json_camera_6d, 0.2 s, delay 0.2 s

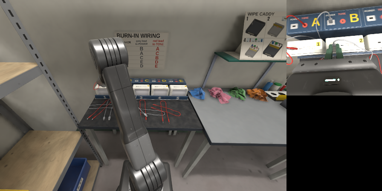R -219 -92 903, 0 24 97, 100 2 -1, 11. Base. Head 3 38. Camera 623, 0 -79 -62
{"arm": {"position": [-0.219, -0.092, 0.903], "rotation": [0.020, -0.971, 0.240, 1.000, 0.019, -0.009], "gripper": 0.011}, "base": [0.000, 0.000, 0.000], "head": [0.052, 0.662]}

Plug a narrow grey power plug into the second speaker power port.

{"arm": {"position": [-0.219, -0.083, 0.909], "rotation": [0.019, -0.969, 0.245, 1.000, 0.018, -0.009], "gripper": 0.000}, "base": [0.000, 0.000, 0.000], "head": [0.052, 0.662]}
